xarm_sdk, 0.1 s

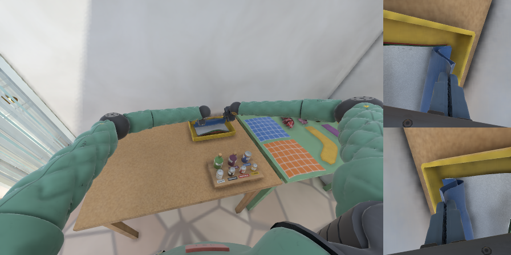R 902 -464 98, 57 0 -82, -82 0 -57, 2. L 904 -239 98, 57 0 -82, 82 0 57, 2. Base. Head -12 42. Camera 149 -25 754, 72 -15 -68, -21 -98 0
right.set_servo_cartesian([902.4, -463.8, 97.5, -145.3, -0.1, -89.8])
right.set_gripper_position(16)
left.set_servo_cartesian([903.7, -239.3, 98.4, 145.4, -0.2, 89.8])
left.set_gripper_position(15)
base.move(0.0, 0.0, 0.0)
head.move(-12.0, 42.0)

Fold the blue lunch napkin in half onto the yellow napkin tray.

right.set_servo_cartesian([891.7, -463.7, 87.0, -144.3, 0.0, -89.9])
right.set_gripper_position(13)
left.set_servo_cartesian([892.0, -239.1, 87.3, 144.5, -0.1, 89.8])
left.set_gripper_position(0)
base.move(-0.1, 0.0, 0.0)
